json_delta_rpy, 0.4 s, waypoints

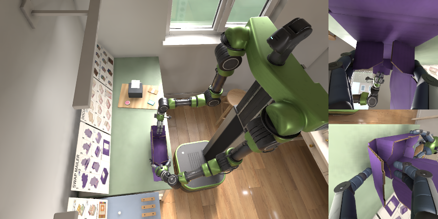R 437 -151 67, 21 69 -70, 1 71 70, 48, tips 0 -34 146, 12 31 147, -12 31 147. L 458 67 39, -10 -80 -59, 99 -11 -2, 119, tips 0 73 145, 12 -63 147, -12 -64 149. Base. Camera 591 453 1387, -15 -51 -85, -98 18 6

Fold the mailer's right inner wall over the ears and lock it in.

{"right": {"position": {"x": 4.4, "y": 44.7, "z": 39.1}, "rotation": {"roll": -11.3, "pitch": -0.2, "yaw": -1.4}, "grip": 0.35, "thumb": {"thumb_x": 0.0, "thumb_y": 3.9, "thumb_z": -0.5}, "index": {"index_x": 0.0, "index_y": 0.3, "index_z": 0.1}, "middle": {"middle_x": 0.0, "middle_y": -0.1, "middle_z": 0.0}}, "left": {"position": {"x": -0.3, "y": -0.8, "z": -1.4}, "rotation": {"roll": 0.0, "pitch": -0.1, "yaw": 0.0}, "grip": 0.82, "thumb": {"thumb_x": 0.0, "thumb_y": -11.7, "thumb_z": 3.8}, "index": {"index_x": 0.0, "index_y": 18.2, "index_z": 2.1}, "middle": {"middle_x": 0.0, "middle_y": 5.8, "middle_z": 1.6}}, "base": {"forward": 0.1, "left": 0.0, "turn_left": 0.0}}
